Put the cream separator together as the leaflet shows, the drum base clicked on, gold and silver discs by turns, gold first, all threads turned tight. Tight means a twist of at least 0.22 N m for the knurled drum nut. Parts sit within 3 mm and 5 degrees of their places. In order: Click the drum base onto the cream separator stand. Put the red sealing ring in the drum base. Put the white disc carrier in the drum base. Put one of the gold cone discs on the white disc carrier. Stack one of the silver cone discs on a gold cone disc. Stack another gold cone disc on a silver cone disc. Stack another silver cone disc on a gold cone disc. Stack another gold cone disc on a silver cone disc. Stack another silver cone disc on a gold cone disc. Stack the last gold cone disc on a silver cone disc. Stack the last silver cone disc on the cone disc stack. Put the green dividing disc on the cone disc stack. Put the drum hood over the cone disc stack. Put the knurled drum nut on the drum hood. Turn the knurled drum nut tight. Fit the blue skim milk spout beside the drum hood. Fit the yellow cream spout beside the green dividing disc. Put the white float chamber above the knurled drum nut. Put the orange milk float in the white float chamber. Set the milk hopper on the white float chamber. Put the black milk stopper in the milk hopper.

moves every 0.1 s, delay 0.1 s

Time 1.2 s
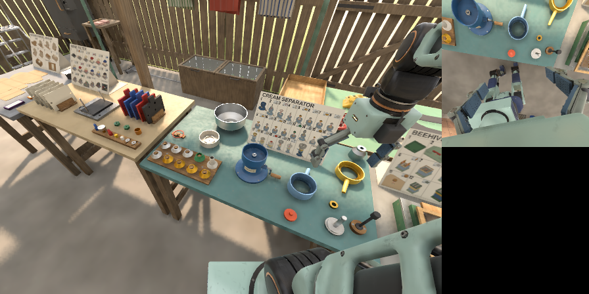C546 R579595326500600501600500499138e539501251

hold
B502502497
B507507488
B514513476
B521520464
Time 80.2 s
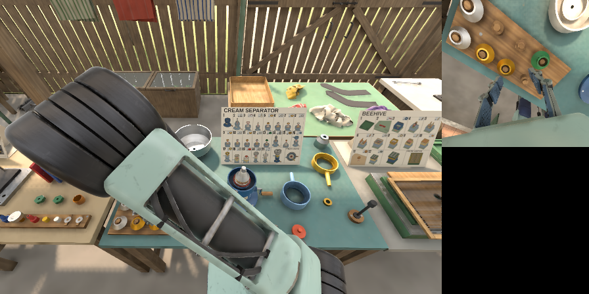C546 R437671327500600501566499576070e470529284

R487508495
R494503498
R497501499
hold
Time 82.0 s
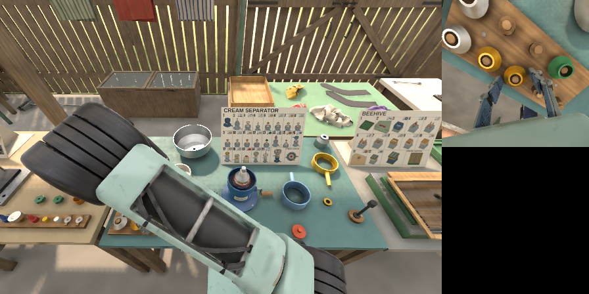C546 R432684325499600501565500576070e462540287

hold
hold
hold
hold
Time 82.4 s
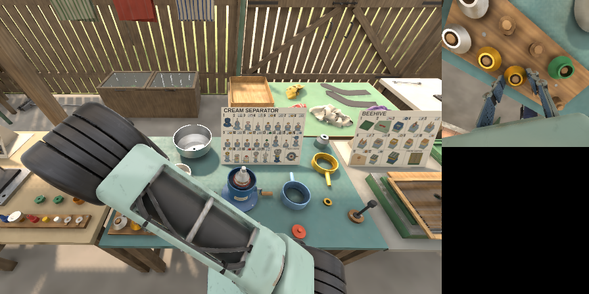C546 R432684325499600501565500576056e462540287

hold
R500495500
R500485500
R503472501
R509462503e516475487
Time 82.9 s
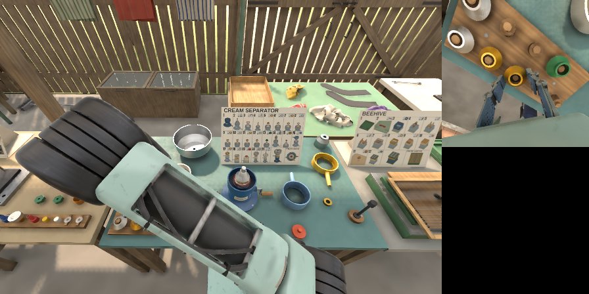C546 R432679325499600501565500576056e463538286

R519459508
R533461513
R545467518
R551471520
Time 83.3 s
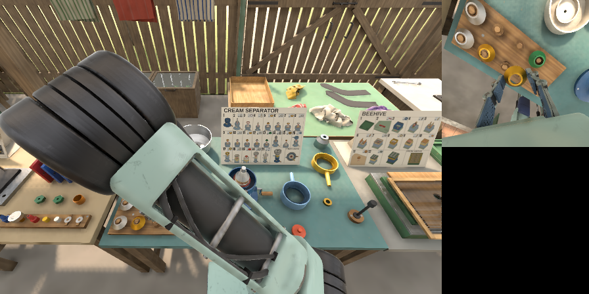C546 R443662329499600501565500576056e473526283

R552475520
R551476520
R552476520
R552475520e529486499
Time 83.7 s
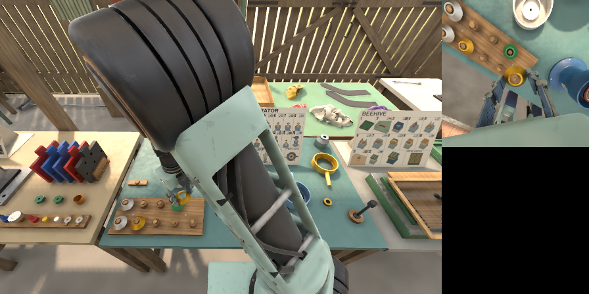C546 R465651337499600501566500576056e489515285

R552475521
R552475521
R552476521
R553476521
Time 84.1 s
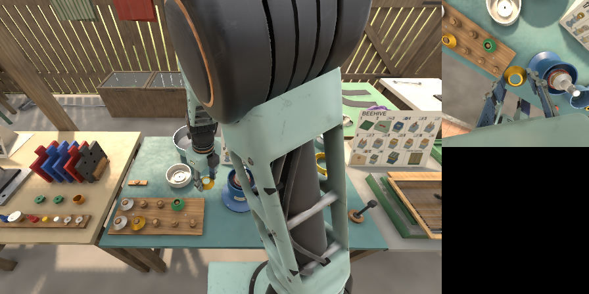C546 R488640346499600501565500576055e503509285

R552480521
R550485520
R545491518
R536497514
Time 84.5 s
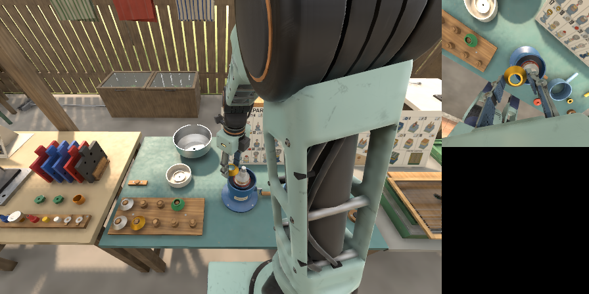C546 R511632354499600501566500576055e513506286

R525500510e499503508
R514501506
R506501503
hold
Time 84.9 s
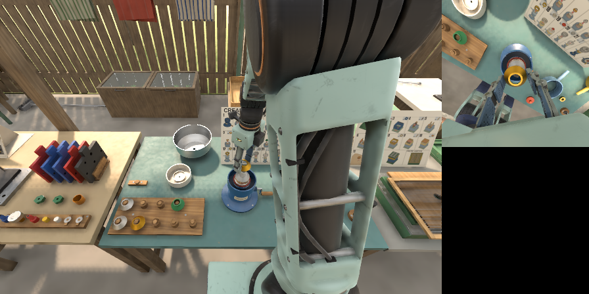C546 R520632358500600501566500576055e514507289

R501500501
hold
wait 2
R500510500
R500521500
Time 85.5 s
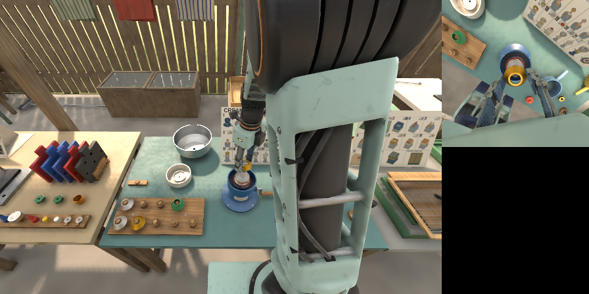C546 R521632358500600501566499576055e514507289

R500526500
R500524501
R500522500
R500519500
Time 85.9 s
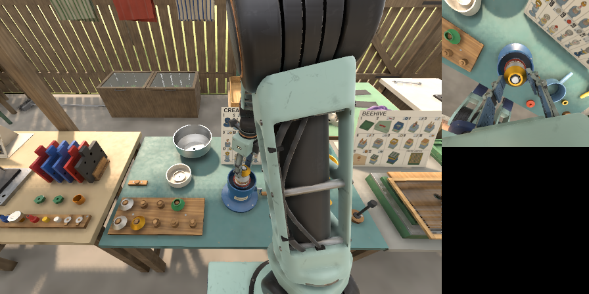C546 R520642358500600501565499576055e511510296

R500515500
R500511500
R500507500
R500504500
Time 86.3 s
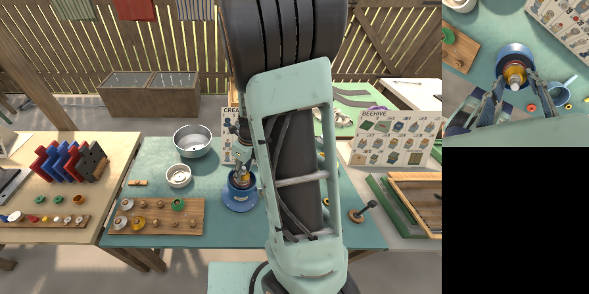C546 R521649358500600501566499575055e510513301

hold
hold
R500501500500500500514
hold
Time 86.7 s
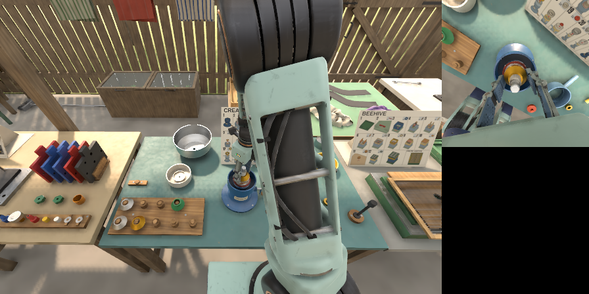C546 R521649358500600501566499576055e510513301

hold
hold
hold
hold
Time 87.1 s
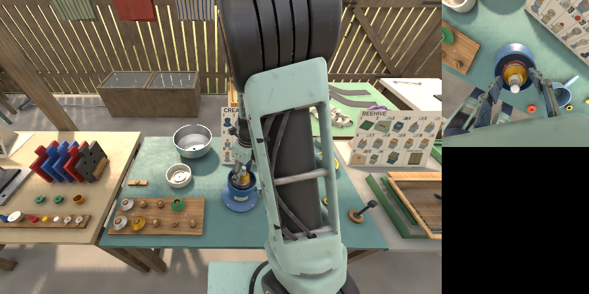C546 R521650358500600501566499576070e510513301

R500499500
hold
R500494500
R499486500
R496474499
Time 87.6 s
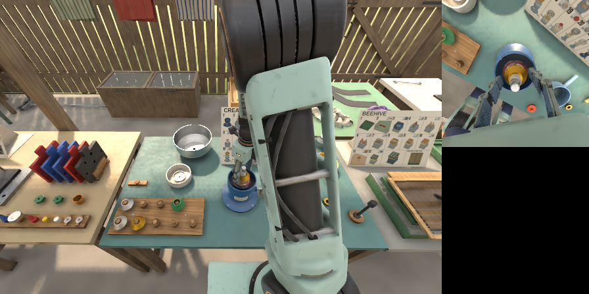C546 R521648358500600501566499575070e510513300

R490463499
R480460498
R468462496
R456477495e492496482
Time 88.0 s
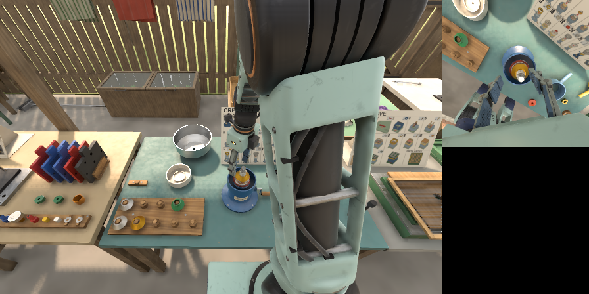C546 R514632358500600501566499576070e513508290

R449501494
R444517494499501500500
R445522494
R445522494500501500500
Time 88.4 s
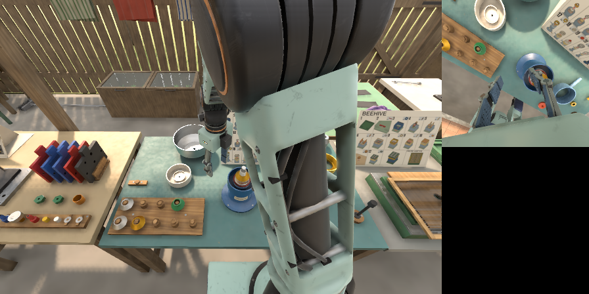C546 R492633355500600501566499575070e506508287

R446523493
R446523493
R446523494e467518503
R446522494500501501500
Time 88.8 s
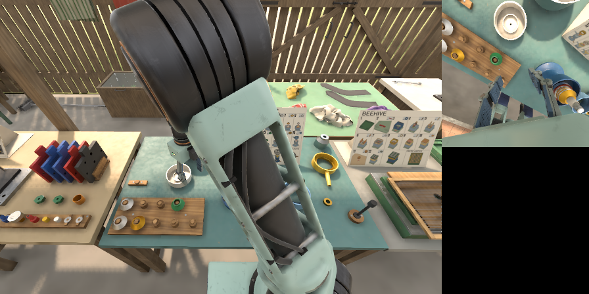C546 R468643353501600501567499574070e493515290

R445523493
R446523494
R446523494501501501500
R445522494
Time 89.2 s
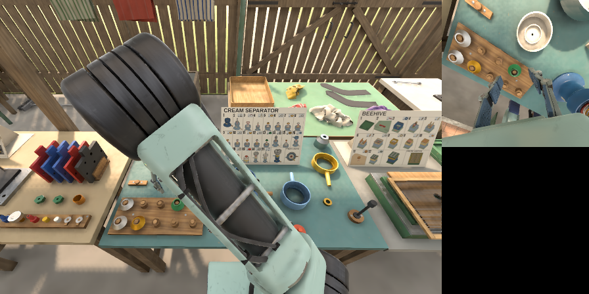C546 R445653350501600500568499574070e478525291

R445522494e470530498
R446522494e470533498
R447523494e473535499
R448522495500501502500e476536500
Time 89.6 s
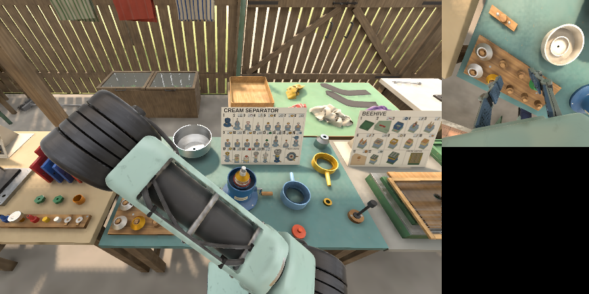C546 R421663348501600501568499573070e465539291

R449521495e478538501
R456518496501501501500e482535501
R464515496
R476509498
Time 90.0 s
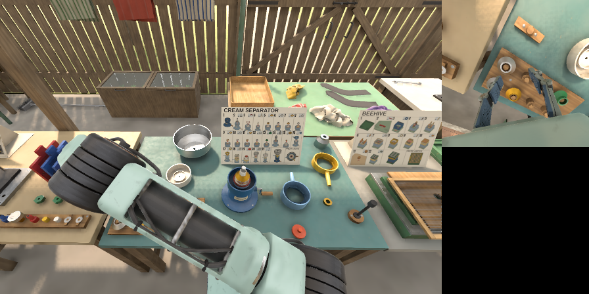C546 R400671345501600501569499572070e455555291

R487505499
R494502500
hold
R499500501
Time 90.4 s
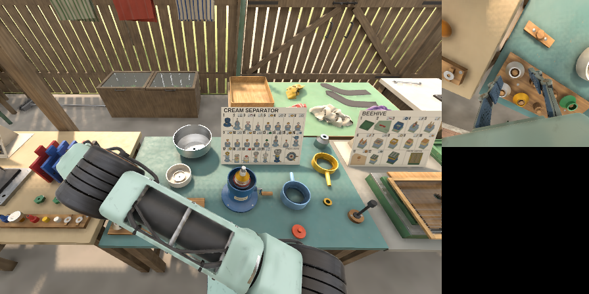C546 R395673345500600501569499572070e452562292

hold
hold
hold
R500510500
R499520500
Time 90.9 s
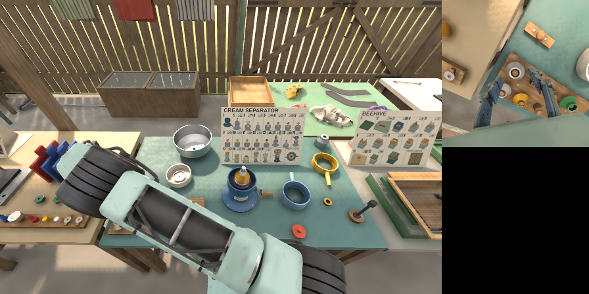C546 R395674345499600501569500572070e452562292

R500522500
R500517500
R500511500
R500507500
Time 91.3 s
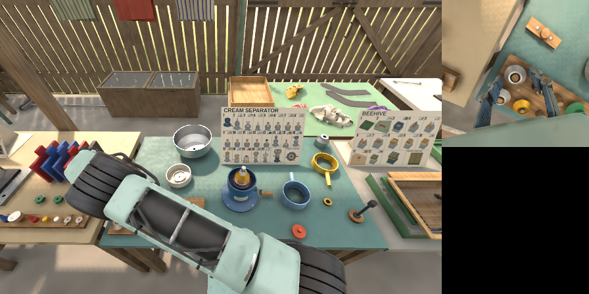C546 R395682345500600501569499572070e451567294

R500503500
hold
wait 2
R500500500500500500482
hold
